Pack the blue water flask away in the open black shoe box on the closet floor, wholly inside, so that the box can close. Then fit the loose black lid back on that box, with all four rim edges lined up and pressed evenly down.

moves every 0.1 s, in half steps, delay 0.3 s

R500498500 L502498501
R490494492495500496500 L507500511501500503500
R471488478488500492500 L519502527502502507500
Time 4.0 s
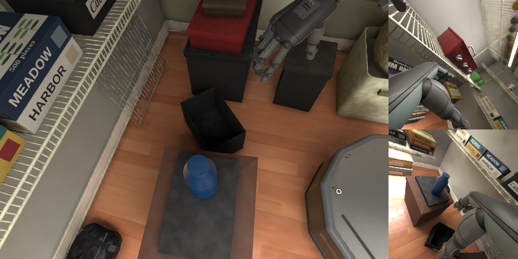C562 R544617353500600500409500459114t518487647i525624648m505625649r485625645l467623622e613548435 L584578147409504542542499591114t518513647i525376648m505376649r485375645l467377622e726589159

R447478462479500487500 L533502547505502512500
R425468446470502482500 L548502564507502517500
R412458440463502477500 L553498564508504520500
R407452438459504476500 L553494551506506519500
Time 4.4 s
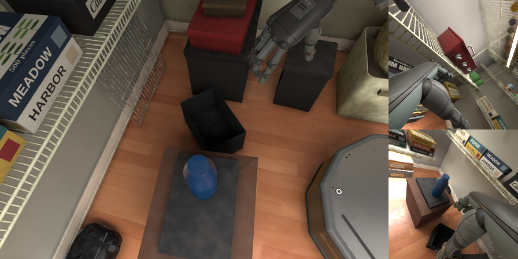C562 R541616351503600496409501459114t518487647i525624648m505625649r485625645l467623622e611547436 L586578150410502543543499590114t518513647i525376648m505376649r485375645l467377622e727590161

R409450443457504476500 L541494530506506515500
R412450446457506476500 L525496512
R415452451457506478500
R418452454456506479500
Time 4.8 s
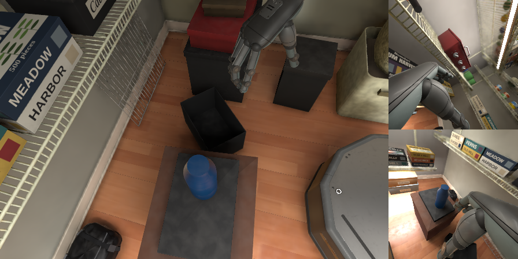C562 R528610341515596477409505460114t518487647i525624648m505625649r485625645l467623622e595547433 L593577160411491544544500590114t518513647i525376648m505376649r485375645l467377622e734593176

R421452458454506481500
R423454460453506483500
R424456463452504484500
R425458465452504484500
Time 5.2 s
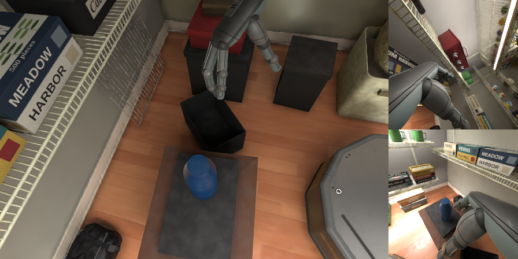C562 R514602332527585454408508461114t518487647i525624648m505625649r485625645l467623622e584551429 L596577160412489545546499589114t518513647i525376648m505375649r485375645l467377622e736592178

R426458468452504486500
R428460468454504487500
R432462469453504489500
R434466470453502489500
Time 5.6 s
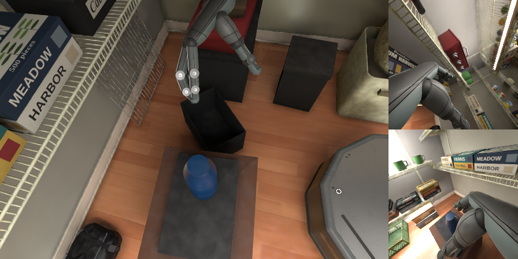C562 R502594325533566433408506461114t518487647i525624648m505625649r485625645l467623622e577559423 L596577160412489545546499589114t518513647i525376648m505375649r485375645l467377622e737592178

R438472471452502486500
R442476473452502486500
R448486473452500484500
R456494475454500485500
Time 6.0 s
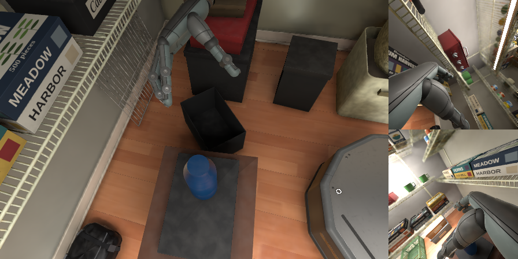C562 R490588319536544418408502461114t518487647i525624648m505625649r485625645l467623622e571569414 L596577160412489545546499589114t518513647i525376648m505375649r485375645l467377622e737592178

R464504480457498484500
R475514486461498483500
R486514491471498486500
hold
